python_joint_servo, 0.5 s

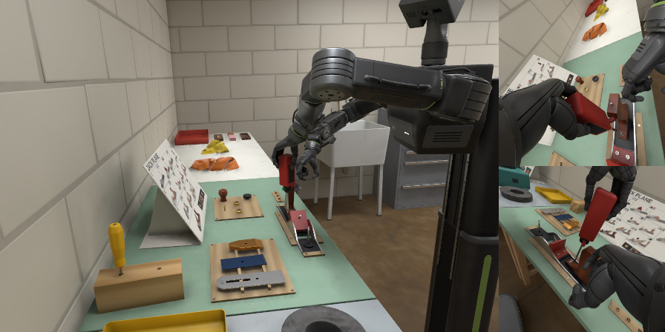R joints 33 71 -60 129 63 -40 29, 380 -160 971, -19 29 -94, 84 54 0, 18, tips 14 18 90, 14 61 92, 6 37 62, -8 34 55, -18 33 50. L joints 104 15 -116 110 55 -46 78, 462 -78 1053, -2 -4 -100, -79 61 -1, 35, tips 3 -15 103, 18 -61 105, 6 -64 106, -10 -63 103, -24 -58 92. Torso joints 828. Base. Camera 483 1016 1357, 10 -96 -27, -100 -9 -3
right.servo_j([0.576, 1.236, -1.045, 2.248, 1.099, -0.702, 0.502])
right.gripper.move(0.018)
right.move_thumb(0.014, 0.018, 0.090)
right.move_index(0.014, 0.061, 0.092)
right.move_middle(0.006, 0.037, 0.062)
right.move_ring(-0.008, 0.034, 0.055)
right.move_little(-0.018, 0.033, 0.050)
left.servo_j([1.818, 0.264, -2.021, 1.927, 0.964, -0.809, 1.365])
left.gripper.move(0.035)
left.move_thumb(0.003, -0.015, 0.103)
left.move_index(0.018, -0.061, 0.105)
left.move_middle(0.006, -0.064, 0.106)
left.move_ring(-0.010, -0.063, 0.103)
left.move_little(-0.024, -0.058, 0.092)
torso.move(0.828)
base.move(0.000, 0.000, 0.000)

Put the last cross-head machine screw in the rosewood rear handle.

right.servo_j([0.575, 1.236, -1.045, 2.249, 1.098, -0.701, 0.503])
right.gripper.move(0.019)
right.move_thumb(0.014, 0.018, 0.091)
right.move_index(0.013, 0.060, 0.091)
left.servo_j([1.801, 0.267, -2.025, 1.935, 0.934, -0.815, 1.381])
left.gripper.move(0.020)
left.move_thumb(0.014, -0.058, 0.085)
left.move_index(0.017, -0.038, 0.097)
left.move_middle(0.005, -0.049, 0.101)
left.move_ring(-0.010, -0.055, 0.102)
left.move_little(-0.023, -0.058, 0.091)
